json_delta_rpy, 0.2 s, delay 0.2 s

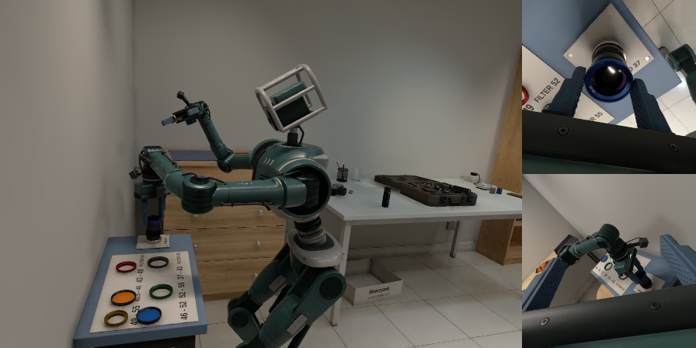R 436 -227 401, 42 90 -14, 81 -44 -39, 110. L 497 33 91, 0 0 -100, -78 -63 0, 52. Base. Camera 369 1180 524, -19 -95 -23, -98 18 7

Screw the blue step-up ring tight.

{"left": {"position": {"x": 0.0, "y": 0.5, "z": 0.0}, "rotation": {"roll": 0.0, "pitch": 0.0, "yaw": 1.1}, "grip": 0.45}}
